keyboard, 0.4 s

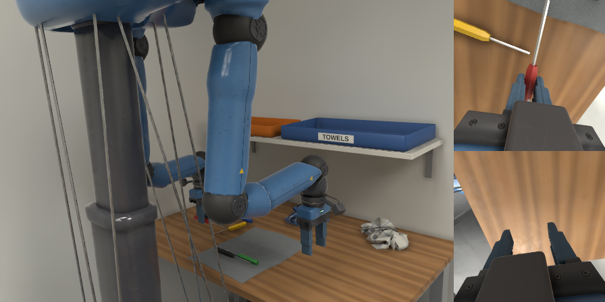R 216 500 1042, 0 100 0, 70 0 71, 59. L -116 554 1428, -1 100 0, -68 0 -73, 18. Camera 623, -1 20 98, 100 5 0

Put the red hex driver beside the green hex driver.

L> d54 f1 s70 e1 x18
